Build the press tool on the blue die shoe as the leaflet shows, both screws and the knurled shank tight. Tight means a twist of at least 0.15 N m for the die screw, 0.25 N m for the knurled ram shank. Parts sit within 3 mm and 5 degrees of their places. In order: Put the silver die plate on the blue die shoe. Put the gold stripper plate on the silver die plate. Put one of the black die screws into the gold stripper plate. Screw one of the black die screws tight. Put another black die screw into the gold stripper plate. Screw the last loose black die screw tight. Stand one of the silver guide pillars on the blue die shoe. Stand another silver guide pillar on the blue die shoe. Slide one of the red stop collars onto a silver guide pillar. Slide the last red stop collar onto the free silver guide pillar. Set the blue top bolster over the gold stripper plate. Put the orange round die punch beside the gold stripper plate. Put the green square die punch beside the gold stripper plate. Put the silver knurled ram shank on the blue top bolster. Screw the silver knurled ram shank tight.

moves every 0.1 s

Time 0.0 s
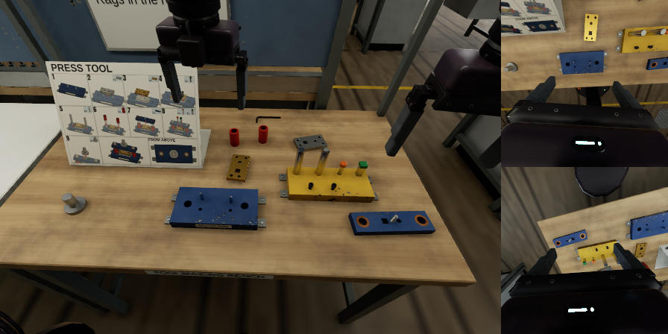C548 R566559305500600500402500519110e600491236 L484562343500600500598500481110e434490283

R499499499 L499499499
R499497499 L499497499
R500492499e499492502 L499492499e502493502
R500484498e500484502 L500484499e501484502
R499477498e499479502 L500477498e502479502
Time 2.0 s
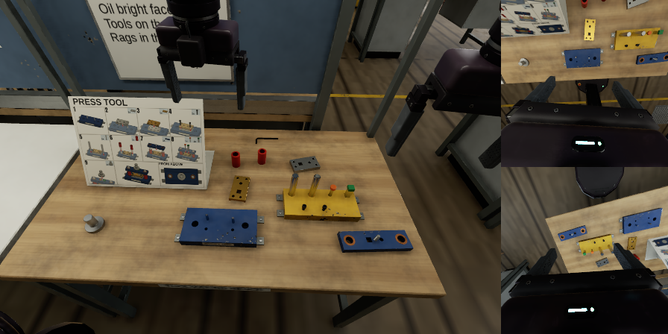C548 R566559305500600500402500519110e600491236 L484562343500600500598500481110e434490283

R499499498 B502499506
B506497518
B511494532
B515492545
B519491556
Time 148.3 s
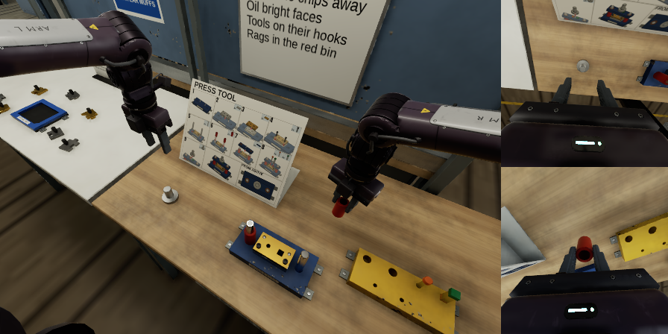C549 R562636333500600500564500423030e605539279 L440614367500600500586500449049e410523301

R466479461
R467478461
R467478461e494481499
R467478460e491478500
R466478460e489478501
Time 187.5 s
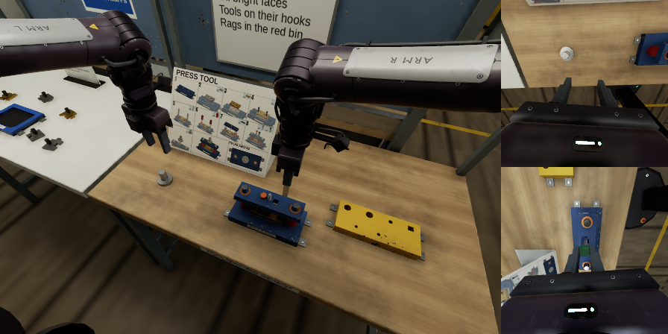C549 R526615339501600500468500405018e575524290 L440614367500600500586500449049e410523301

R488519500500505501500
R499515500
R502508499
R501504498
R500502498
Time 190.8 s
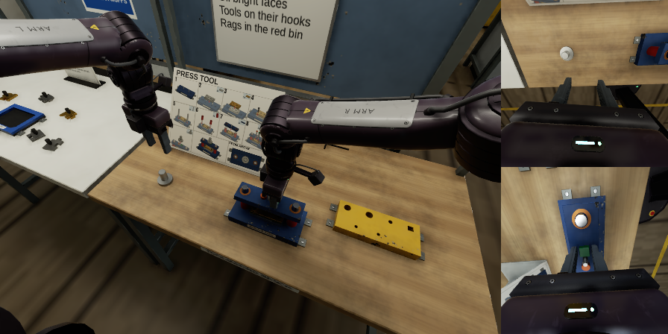C549 R520640340500600500460500408032e571539295 L441614368500600500586500449049e411523301

hold
hold
hold
R502487498e499491498 L496507502e502510506
R506475497 L490517507e502518509
R518471494 L484527511e503525512
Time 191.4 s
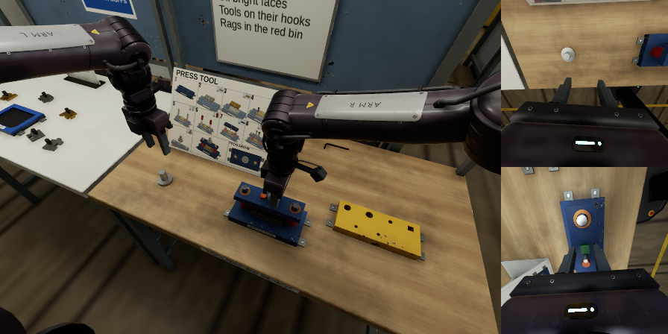C549 R521635340500600500460500408033e572535294 L438618369500600500586500449049e410527303

R530474490 L482533514e505528513
R541486487 L482537515e508531514
R547499485 L483537514e511531514
R549506485 L486539510e511532512
R548507486 L490538507e510530510
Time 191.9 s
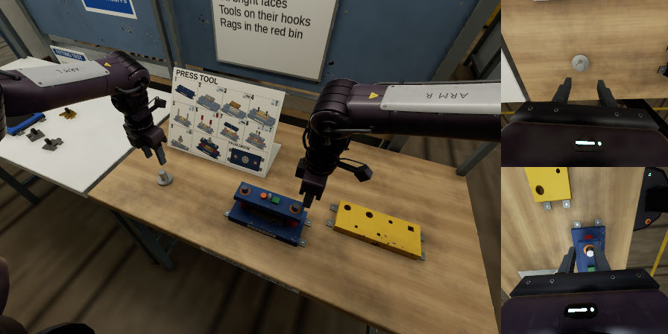C549 R543630333500600500460500408033e592529285 L428638377500600499586500449049e413542308

R547507486 L494532503
R547507485 L497523500
R547508485 L500512499
R547507485
R546507486e526510478
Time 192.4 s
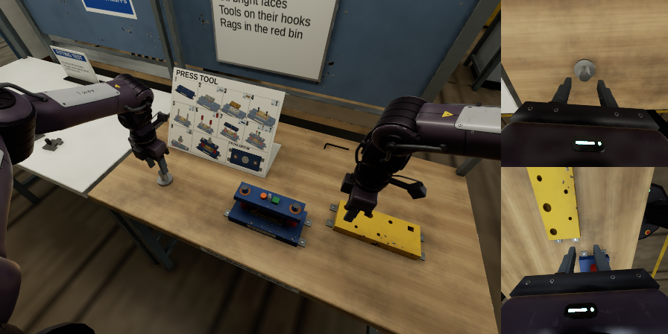C549 R568634326500600500460500408033e609531273 L427650379500600500586500449049e415550310

R542507487e522511480 L500498498
R533506490
R522503493
R510501496
hold
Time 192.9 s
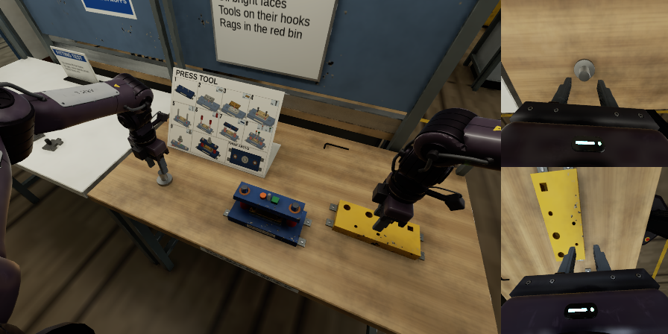C548 R583637322500600500460500408033e618534264 L426650379500600500586500449049e414550310

R500499499
hold
hold
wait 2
R499500499
L500499498
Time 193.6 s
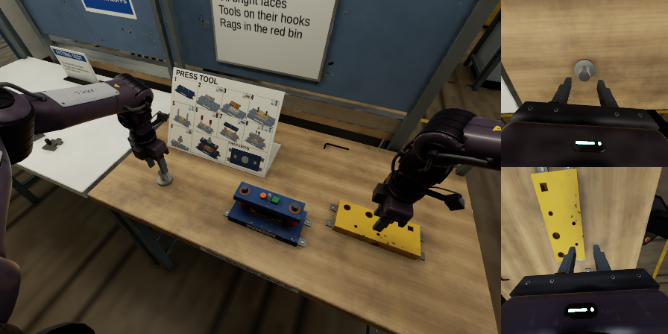C549 R583637322500600500460500408033e618534264 L426650379500600500586500449049e414550310

hold
hold
L501510499
L502522500
L502527500
L502523501
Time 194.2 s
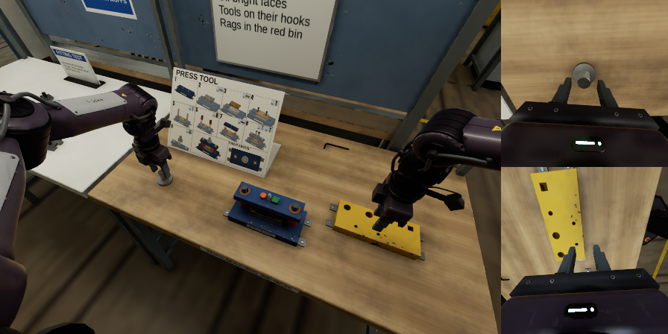C549 R583637322500600500460500408033e618534264 L427658379500600500586500449049e417555312

L501514500
hold
hold
hold
L500498498500500500460
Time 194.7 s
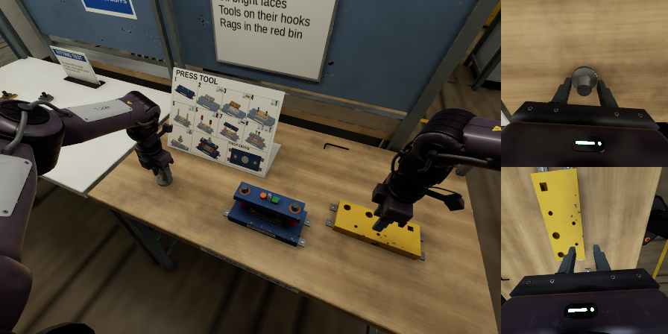C548 R583637322500600500460500408033e618534264 L427661380500600500586500449049e419557312

L500499499500500500460
L501499499500500500460
L501499498500500500460
L500499497500500500467
hold
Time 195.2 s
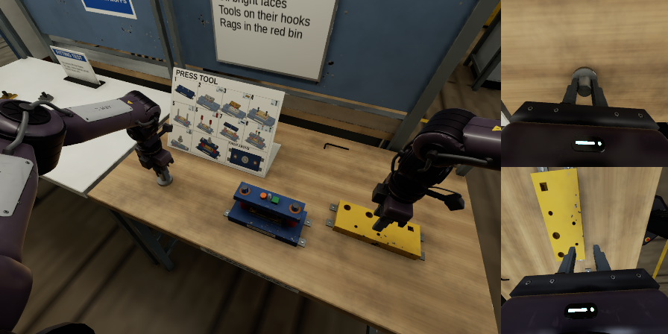C549 R583637322500600500460500408033e618534264 L427661380500600500586500449024e419557312

L500497497
L502485497
L505471497
L514462493
L525459487
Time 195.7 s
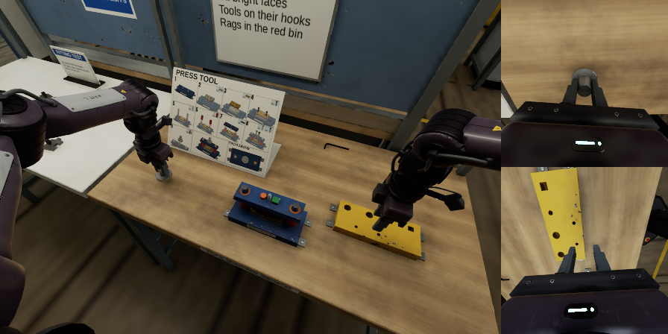C549 R583637322500600500460500408033e618534264 L430652378500600500586500449024e415551310

L536465483500501500500
L543474480
L547480479e506489502
L547481479500501500500e510490504
L546482479e514492506
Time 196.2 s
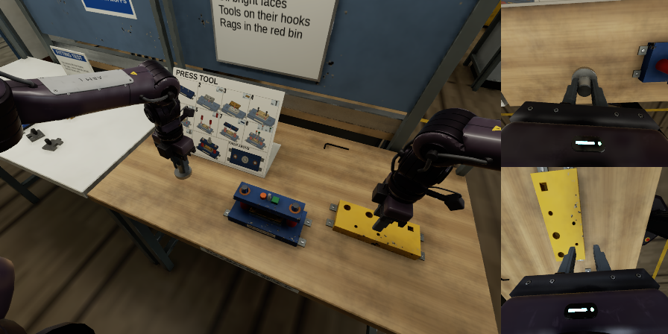C549 R583637322500600500460500408033e618534264 L452638369500600500585500448024e414543309

L547482479e514495506
L546482478e520488507
R500499499 L546482479500501500500e524484507
L546481480e527484507
L546482479500501499500e529483506
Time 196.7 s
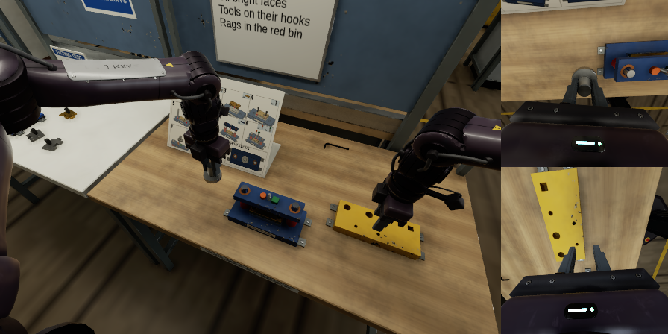C549 R583637322500600500460500408033e617534264 L478629358499600500585501447024e423536312

L546482479500501499500e530485505
L545482478e534484504
L545482479500501500500e535486503
L545484480e536492503
L544493480e535499503
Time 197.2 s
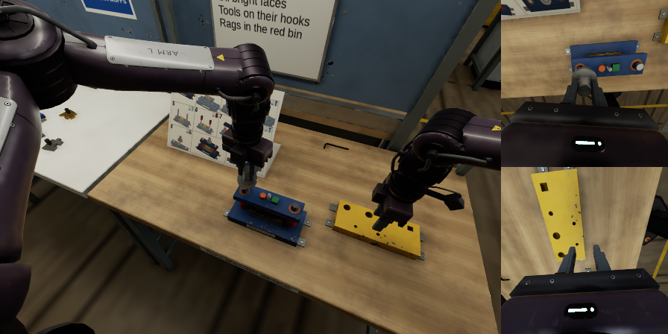C548 R583637322500600500460500408033e617534264 L503620347499600500584501446024e440528314

L539502481500501499500e533504503
L525514487
L510520494
L500514498500500500500
hold
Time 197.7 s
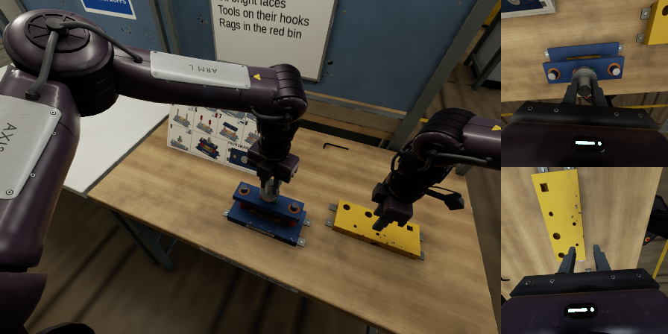C549 R583637322500600500460500408033e617534264 L515627341500600500583500445024e449532315

hold
hold
hold
hold
L498499500
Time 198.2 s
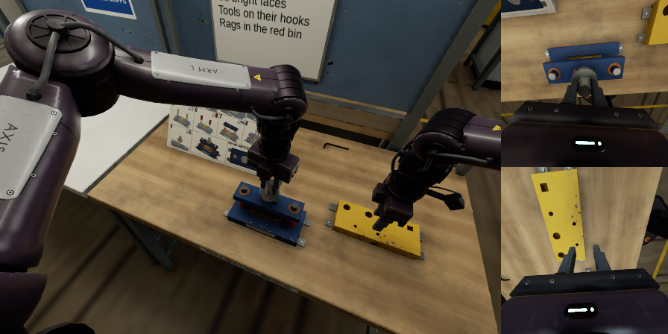C548 R583637322500600500460500408033e617534264 L515627341500600500583500445024e450532316

L497499500
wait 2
L499498499
hold
L499499499
L499501500
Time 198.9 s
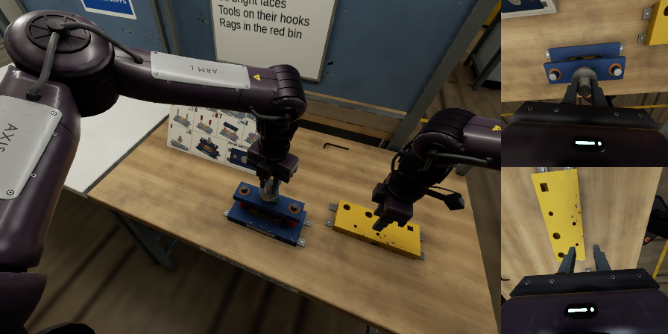C549 R583637322500600500460500408033e617534264 L515627342500600500583500445024e449532315

L500504500
L499505499
L499504498
hold
hold
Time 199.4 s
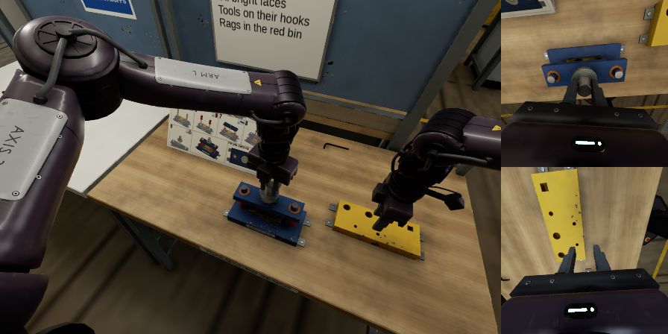C549 R583637322500600500460500408033e617534264 L515629342500600500583500445024e450534316

hold
hold
L498501499
L498504499
L498503498
L498500498
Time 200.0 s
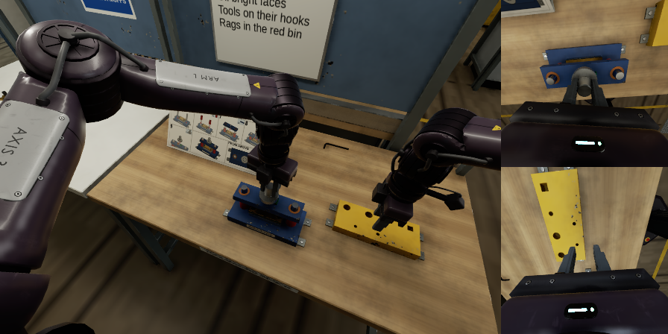C549 R583637322500600500460500408033e617534264 L515631342500600500583500445024e450535316

L498499498500500500500
hold
L498499498500504500500
L498499499500524500500
L498499499500545500500e507489497
L498499499500554500500
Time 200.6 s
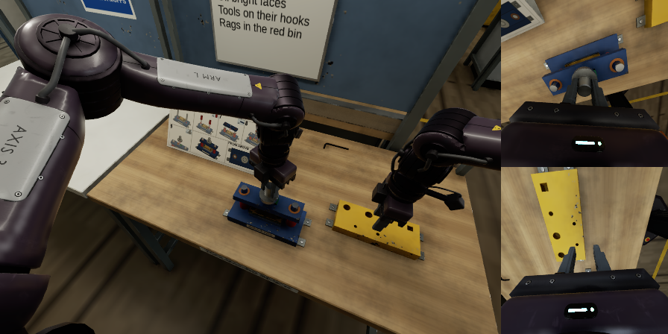C549 R583637322500600500460500408033e617534264 L515631342500600500559500419024e451532315

L498499499500556500500e509485495
L497499499500557499500
L498499499500556500500e510486494
L498499500500556500500e508491496
L498499500500555500500e505497498
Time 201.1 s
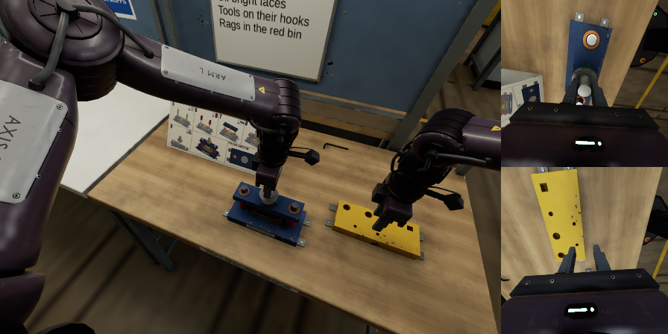C548 R583637322500600500460500408033e617534265 L515631342500600500458500409024e455525313

L498499500500555500500e504499499
L498499500500556500500e503502500
L498499500500556500500e503503501
L498499500500555500500
L499499500500556500500e504501500
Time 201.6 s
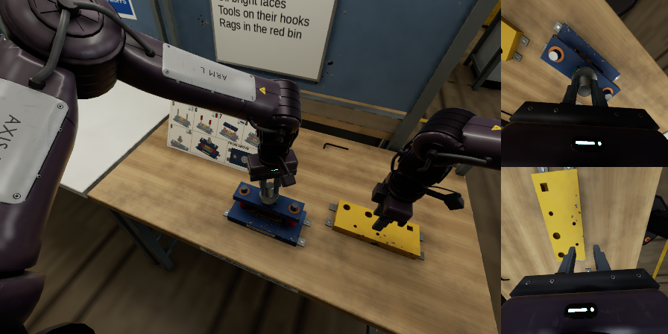C548 R583637322500600500460500408033e617534265 L515631342500600500402500482024e456524312

L499499500500556500500e501503501
L499499500500556500500e502504501
L499499500500556500500e502501500
L499499500500556500500e502502501
L499499499500556499500e502502501
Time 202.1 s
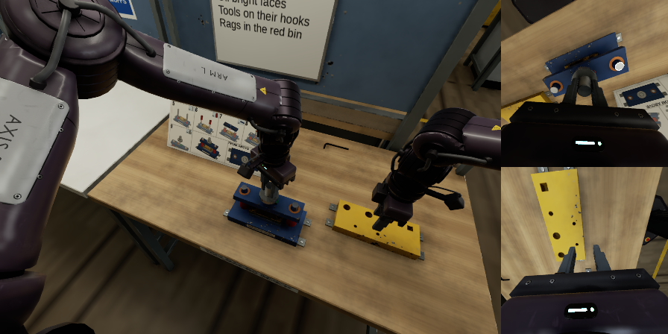C548 R583637322500600500460500408033e617534265 L515631342500600500445500584024e455524313

L499499499500556500500e503500499
L500499499500556500500e503501500
L500499499500556500500e502502501
L499499498500556500500e503500500
L499499498500556500500e504499499
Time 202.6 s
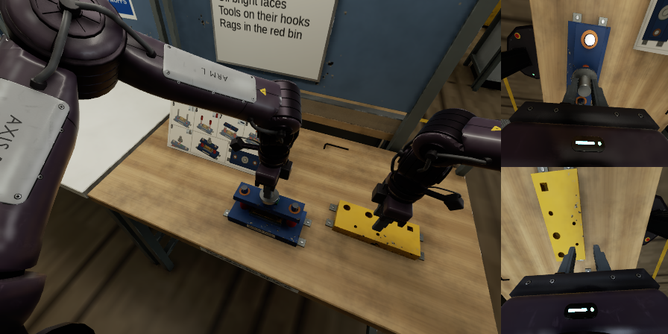C548 R583637322500600500460500408033e617534265 L515632342500600500537500593024e456524312

L499500498500552500540
L499500498500532500500
L499500498500511500500
L499500498500502500500
hold
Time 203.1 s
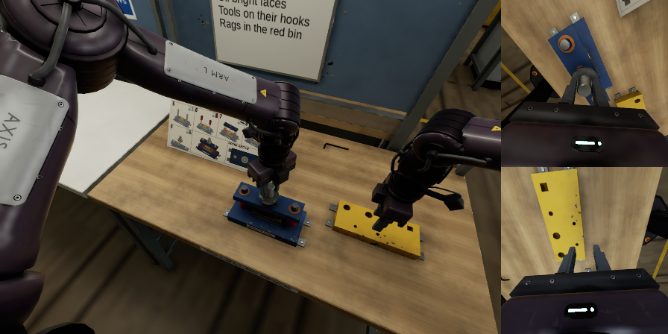C548 R583637322500600500460500408033e617534265 L516632342500600500584500555035e457522311

hold
hold
hold
L498499499500496500500
L498500500500476500500
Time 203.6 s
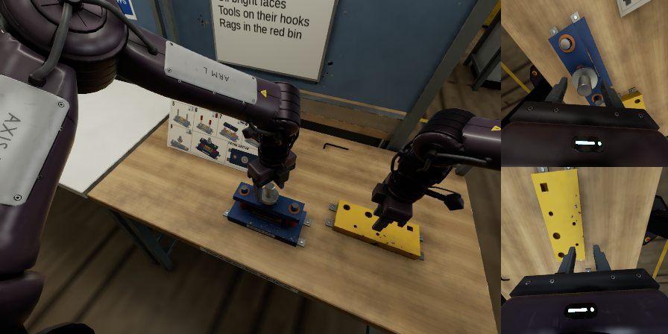C548 R583637322500600500460500408033e617534265 L515632342500600500582500557064e457522311

L499501500500454500500
L499502500500444500500
L498502500500443500500
L498502499500443500500
L499501499501443500500
